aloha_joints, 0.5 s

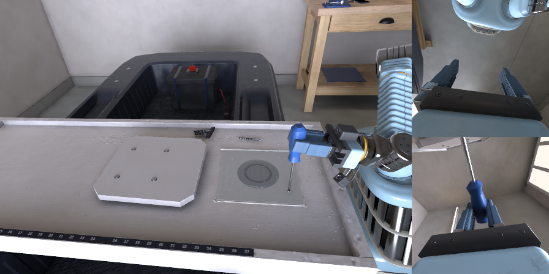R joints 3 7 -18 99 54 -76 -63, 448 -643 942, 8 -98 18, 100 9 1, 29. L joints -69 22 -18 59 -6 116 49, 311 -32 962, 0 0 -100, 0 100 0, 94. Torso joints 241. Camera 925 -758 1298, -80 -14 -59, -13 99 -7
[-1.202, 0.385, -0.321, 1.031, -0.110, 2.016, 0.852, 1.00, 0.056, 0.122, -0.317, 1.733, 0.945, -1.328, -1.099, 0.31, 0.241]

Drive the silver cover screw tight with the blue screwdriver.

[-1.202, 0.384, -0.321, 1.033, -0.110, 2.014, 0.852, 1.00, 0.113, -0.101, -0.375, 1.938, 0.550, -0.899, -0.840, 0.00, 0.241]
